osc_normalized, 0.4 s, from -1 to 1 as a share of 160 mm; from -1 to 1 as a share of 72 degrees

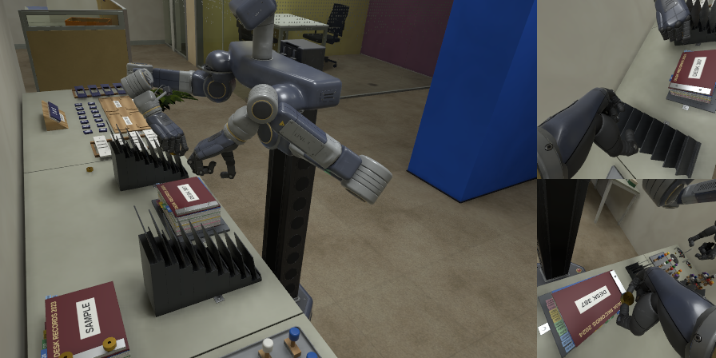R 318 -22 234, 0 -1 -100, -52 85 0, 10, tips 18 29 106, 18 63 108, 6 46 62, -10 42 56, -22 42 51. L 313 293 317, 0 -1 -100, -81 58 0, 23, tips 17 -20 106, 17 -73 108, 6 -43 74, -10 -40 66, -21 -39 60. Base. Camera 622 1070 795, -45 -74 -49, -87 48 6

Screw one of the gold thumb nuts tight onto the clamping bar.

[-0.320, 0.473, -0.129, 0.002, -0.001, 0.070, 1.00, 0.000, 0.000, 0.000, 0.000, 0.000, 0.000, 0.000, 0.000, 0.000, 0.000, 0.000, 0.000, 0.000, 0.000, 0.000, -0.001, 0.002, 0.000, 0.000, 0.000, 0.000, 0.52, 0.000, 0.000, 0.000, 0.000, 0.000, 0.000, 0.000, 0.000, 0.000, 0.000, 0.000, 0.000, 0.000, 0.000, 0.000, 0.000, 0.000, 0.000]
